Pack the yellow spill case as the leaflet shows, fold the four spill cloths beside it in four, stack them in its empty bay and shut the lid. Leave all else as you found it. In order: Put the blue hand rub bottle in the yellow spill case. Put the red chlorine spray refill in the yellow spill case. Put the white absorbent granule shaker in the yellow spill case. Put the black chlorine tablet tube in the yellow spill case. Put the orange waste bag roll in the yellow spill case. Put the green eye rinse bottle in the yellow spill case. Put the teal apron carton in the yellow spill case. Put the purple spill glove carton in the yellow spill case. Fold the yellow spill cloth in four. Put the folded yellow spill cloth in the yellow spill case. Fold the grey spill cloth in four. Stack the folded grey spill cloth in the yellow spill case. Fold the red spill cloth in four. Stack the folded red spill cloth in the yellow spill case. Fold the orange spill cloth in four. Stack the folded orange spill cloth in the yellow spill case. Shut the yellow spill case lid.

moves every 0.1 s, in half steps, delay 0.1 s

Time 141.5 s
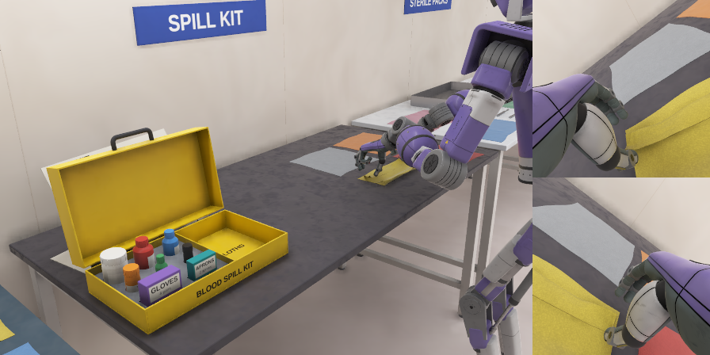C520 R624651714484598514428479566046t515517624i523577626m506577625r490540566e719593718 L585651672484598514572521434045t515483624i524423625m507423625r490460566e617618574

R508508494510500513500e513508494 L507508492510500511500
R510508493510500513500 L507508492510500513500
R510508493510500511500 L507508492510500511500
R506506495508500507500 L506506493509500509500
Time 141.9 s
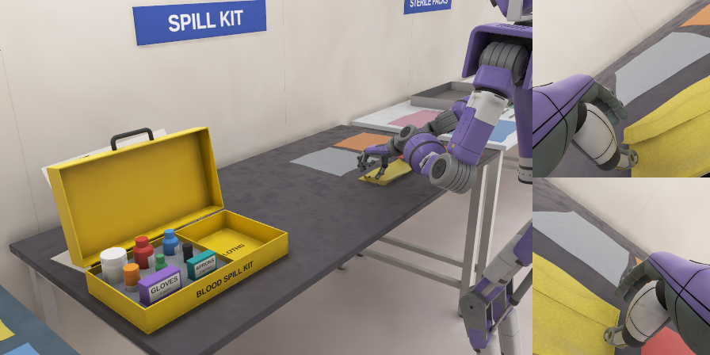C520 R626653713476595521430468564046t515517624i523577626m506577625r490540566e722595716 L587652671476595522570532436045t515483624i524423625m507423625r490460566e622619569

R503504496505500506500 L503504496505500506500
hold
hold
hold
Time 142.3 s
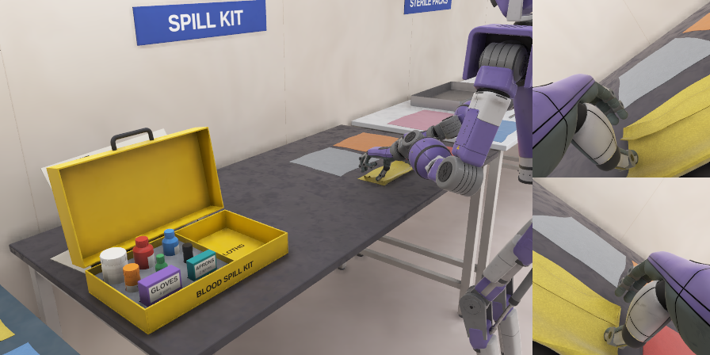C520 R627653713472593525432462563046t515517624i523577626m506577625r490540566e724597715 L587653670472593526568538437045t515483624i524423625m507423625r490460566e624620567

L499502503
R500502500 L495502504
R500504500 L493502508499502498500
R500506500 L490500511499506498500
L487500515500508500500
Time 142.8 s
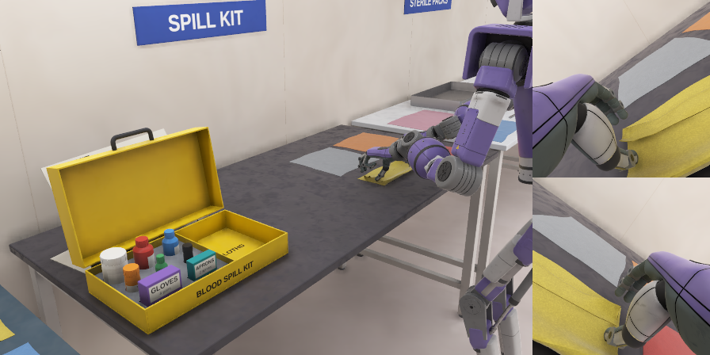C520 R627654713472593525432462563046t515517624i523577626m506577625r490540566e724597715 L587653671473593526568537437045t515483624i524423625m507423625r490460566e624620568

L487500515500508500500
L491500513500506500500
L491498513500506500500
L495498513502508499500
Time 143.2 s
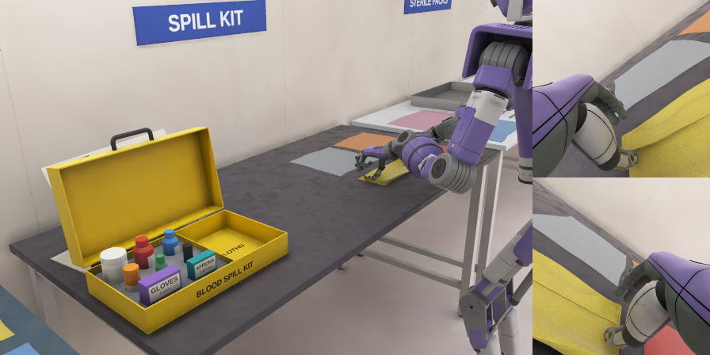C520 R627654713472593525432462563045t515517624i523577626m506577625r490540566e724597715 L584653674474593527565537433045t515483624i524423625m507423625r490460566e620619569

L497498512500508500500
L502500513500508500500
L502498514500508500500
L504498514500508500500
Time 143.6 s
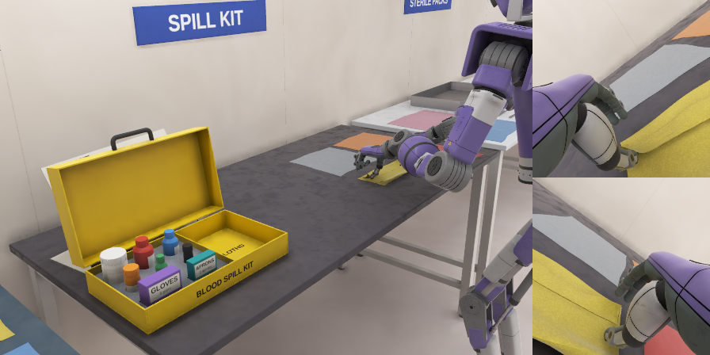C520 R627654713472593525432462563045t515517624i523577626m506577625r490540566e724597715 L584653677476593528561537430045t515483624i524423625m507423625r490460566e618618571

L504498514500508500500
L505498511500508500500
L506498513500508500500
L504498514500510500500
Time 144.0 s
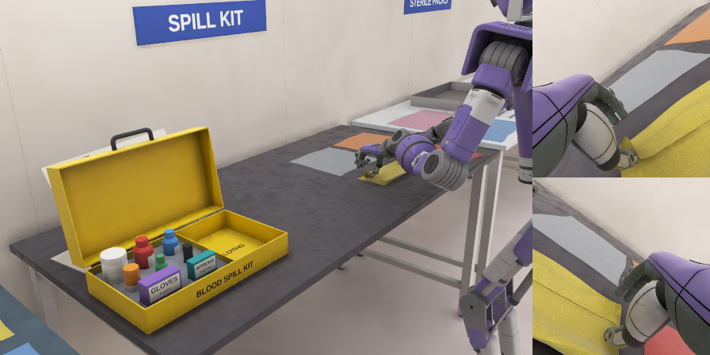C520 R627654713472593525432462563045t515517624i523577626m506577625r490540566e724597715 L585653680477593530557537426045t515483624i524423625m507423625r490460566e616617572

Rt500499501 L504498514500510500500
L503498512500508500500
L506498513502508499500
L507498514500508500500
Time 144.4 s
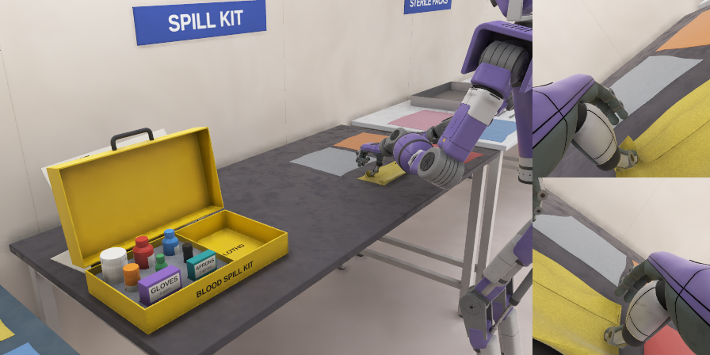C520 R627654713472593525432462563045t515517625i523577626m506577625r490540566e724597715 L586652683479593531552537423045t515483624i524423625m507423625r490460566e613616573

L507498514500508500500
Rt500499500 L505498515500508500500e485492509
L505498515500508500500e485490509
L507498514500508500500
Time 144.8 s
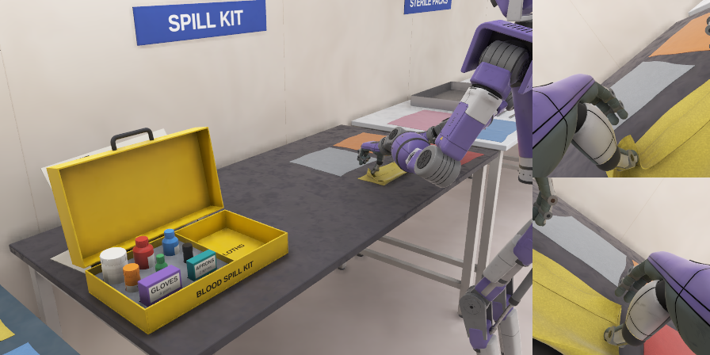C520 R627654713472593525432462563045t515517625i523577626m506577625r490540566e724597715 L587652686481593532547538420045t515483624i524423625m507423625r490460566e611615575

L508498516500508500500
Rt500499499 L508500516500508500500
L505498515500508500500
L505498515500508500500
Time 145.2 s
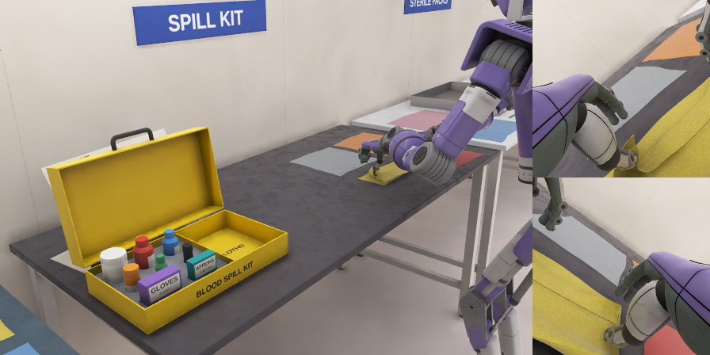C520 R627654713472593525432462563045t515517625i523577626m506577625r490540566e724597715 L589652689483593533542537417045t515483624i524423625m507423625r490460566e609613577

L506498517500508500500
L505500520502508499500
L501502522500506500500
L498502523500504500500
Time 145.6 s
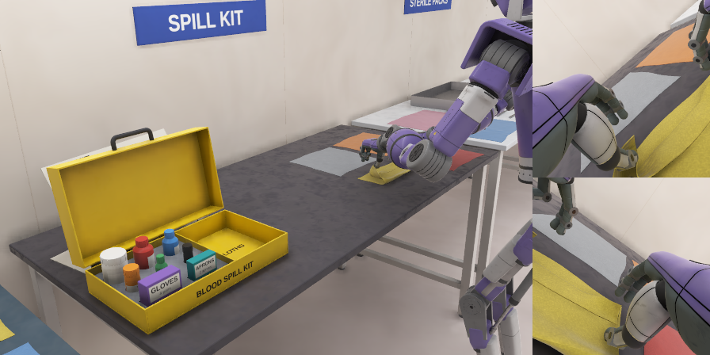C520 R627654713472593525432462563046t515517624i523577626m506577625r490540566e724597715 L590651693485593534537538415045t515483624i524423625m507423625r490460566e607612580

L495502522
Rt500499501 L495504518
L496502515
hold
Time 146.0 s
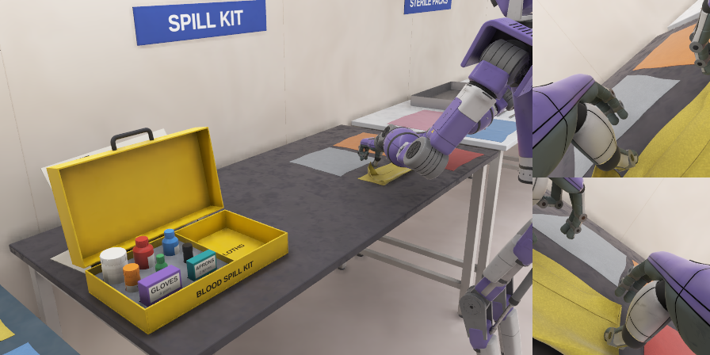C520 R627654713472593525432462563046t515517624i523577626m506577625r490540566e724597715 L589652697486593535536538415045t515483624i524423625m507423625r490460566e607612584

hold
hold
hold
hold
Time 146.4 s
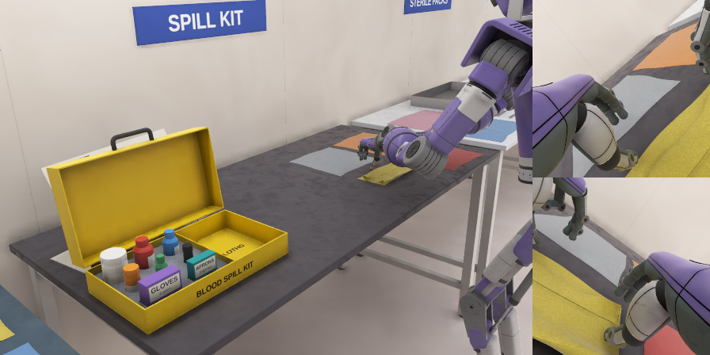C520 R627654713472593525432462563045t515517625i523577626m506577625r490540566e724597715 L589652698485593535536538415045t515483624i524423625m507423625r490460566e607612585

hold
hold
hold
hold
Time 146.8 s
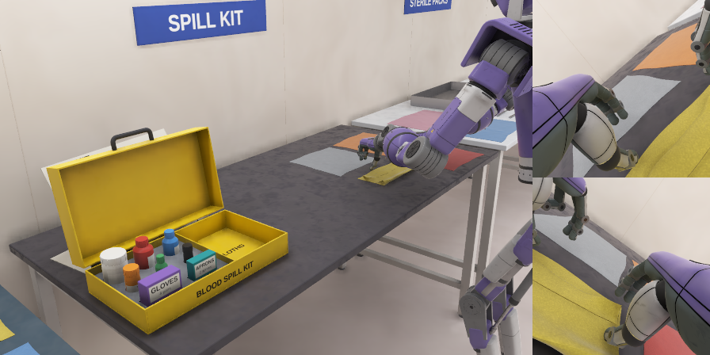C520 R627654713472593525432462563045t515517625i523577626m506577625r490540566e724597715 L589652698485593535536538415045t515483624i524423625m507423625r490460566e607612585

R502490499t500498500 L505490496
R504480498t500502500i500497500m500497500 L510478489499500498500t500497500i500503500m500503500
R504468494499500498500t500505499i500498499m500498499 L517470474496496497500t500496500i500502500m500502500
R506466488497500495500t501515497i500494499m500494498r500500498 L521472459493490494500t501487498i499506499m500506498r500500498
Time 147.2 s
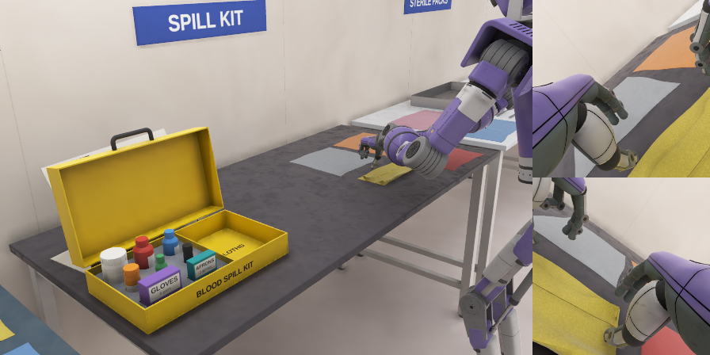C520 R627652713472593525432462563045t515516625i523576626m506576625r490540566e724596715 L590650697486593535536537415044t515483624i524424625m507424625r490460566e606612584

R510474484494500492500t500502500i500499500m500499500r499500500 L521484450490484494500t500499500i500501500m500501500r500500501
R513486481490500489500t501507499i500495500m500496500r500500499 L517494448488480493500t501492499i500505500m500505499r500500499e510506473
R514494478490500487500t500494501i500501500m500501501r500500501 L516500446487478491500t500505501i501499501m500499501r500500501
R512498479490500487500 L516502446486478489500
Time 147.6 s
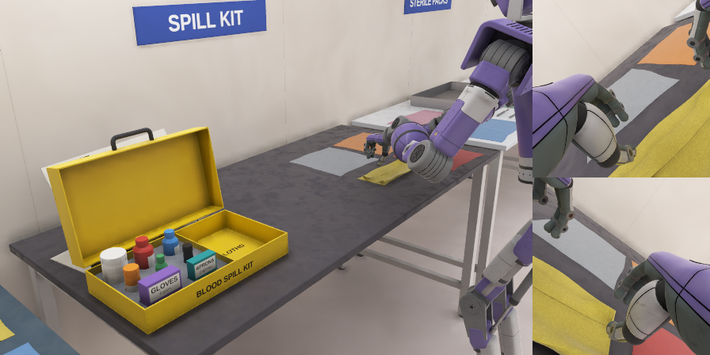C520 R629647709477595521430469564033t515525624i523572625m506572625r490540565e725594717 L594646687487595527547530417033t515475624i523428625m507428625r490460566e608613578

R512500479489500485500 L515502442484478490500i500498500
R514500478489500485500 L514500445485478492500
R514500478488500488500e490492507 L515502447487478491500
R511502477488500488500 L515502448487480491500
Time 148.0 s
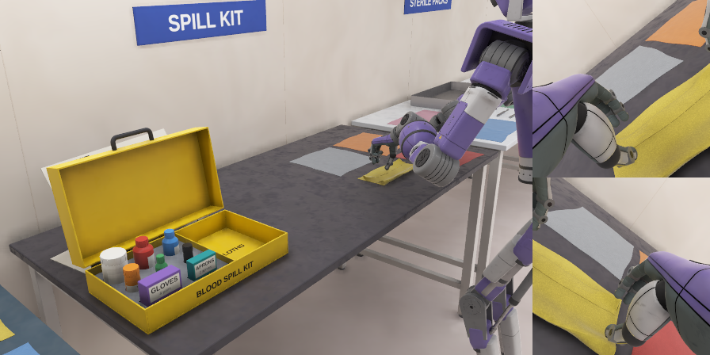C520 R632647704486598513428481566038t515520624i523573625m506573625r490540566e723593717 L597646675490598516561518423037t515479624i524427625m507427625r490460566e611614573

R509508482490500489500 L511508457488484494500
R508516485493500490500 L511514466491486495500
R507526492 L508522479494490496500
R505528496498500496500 L505528487496494497500
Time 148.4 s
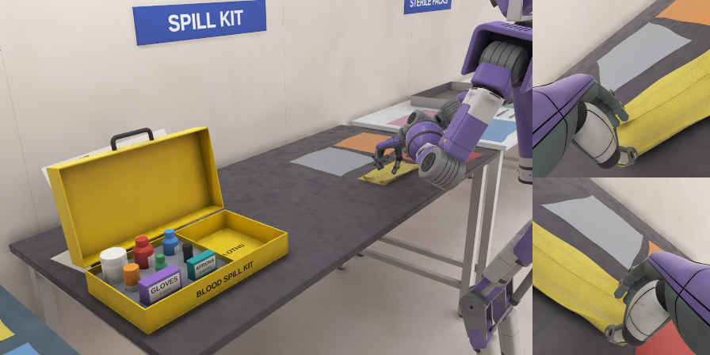C520 R635648700494600506427491567038t515520624i523573625m506573625r490540566e722593718 L600648665494600507571509431038t515480624i524427625m507427625r490460566e614616570

R501528497 L502530495
R499528498 L501532497
R500524500 L500526500
R501518502 L500520500e499498498
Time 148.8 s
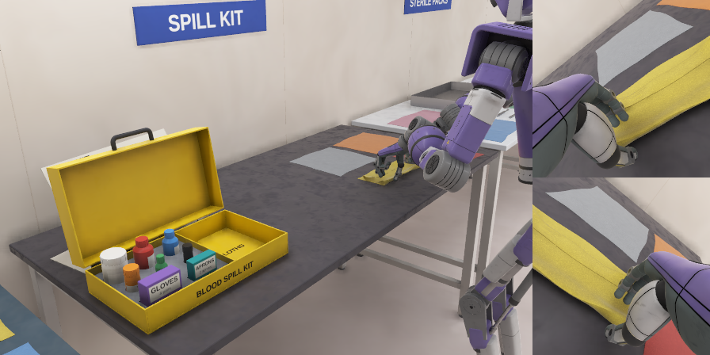C520 R635654699496600505426493567038t515520624i523573625m506573625r490540566e722595716 L601654663495600505573507432038t515480624i524427625m507427625r490460566e616616568

R500508500 L500510500
hold
R500500500
hold
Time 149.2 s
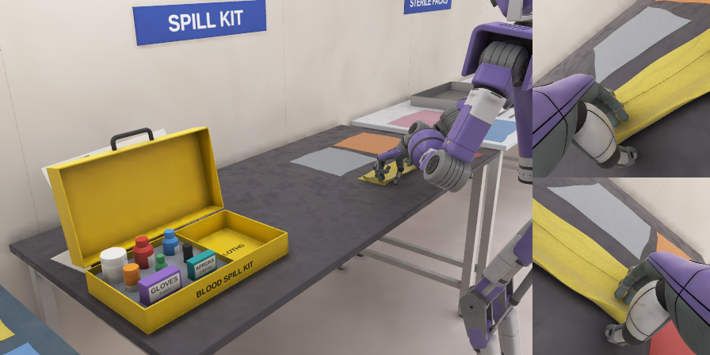C520 R635657699496600505426493567038t515520624i523573625m506573625r490540566e722596716 L601657663495600505573507432038t515480624i524427625m507427625r490460566e616616568

hold
L500502500
R500502500
R500504500 L500502500
Rt500502500i500499500m500498500 L500502500t500498500i500502500m500502500
R500504500t500504500i500500501m500499500 L500504500t500495500
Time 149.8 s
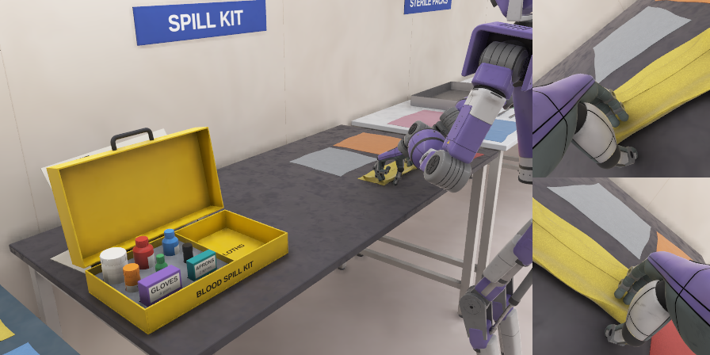C520 R635657699496600505426493567038t515520624i523573625m506573625r490540566e722596716 L601657663495600505573507432038t515479624i524427625m507427625r490460566e616616568

Rt500511498i500496500m500495499r500500498 L501504502t500498500
Rt501519496i499492499m500492498r500500497
Rt501516496i499492498m500492498r500500497 Lt500498500i500502500m500502500
Rt501513497i499492498m500493498r500500497 Lt501495499m500503499
